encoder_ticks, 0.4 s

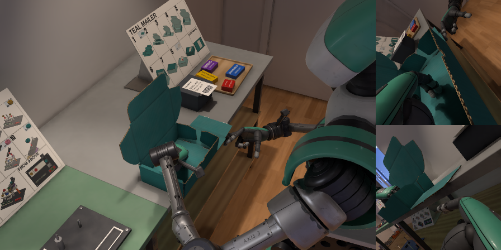R joints -6 22 10 73 126 -73 -40, 378 -230 689, 0 99 -11, 99 2 17, 96, tips 15 -12 123, 24 103 125, 7 106 126, -10 40 66, -21 39 60. L joints 52 36 -58 98 70 -56 -48, 507 33 758, 25 -2 -97, -4 100 -3, 61, tips 14 -7 124, 23 -85 125, 6 -83 125, -10 -41 65, -21 -39 59. Torso joints 203. Base. Camera 84 734 1635, 36 -68 -64, -89 -46 -1
1982,2294,2160,2884,3483,1221,1592,96,15,-12,123,24,103,125,7,106,126,-10,40,66,-21,39,60,2640,2461,1392,3160,2842,1409,1507,61,14,-7,124,23,-85,125,6,-83,125,-10,-41,65,-21,-39,59,203,0,0,2048

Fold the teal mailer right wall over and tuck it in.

1937,2283,2152,3021,3448,1298,1654,96,15,-12,124,24,105,124,6,106,125,-10,41,66,-21,39,60,2633,2453,1384,3139,2838,1417,1495,52,15,-14,125,23,-82,126,6,-82,125,-10,-41,60,-20,-41,55,202,0,0,2048
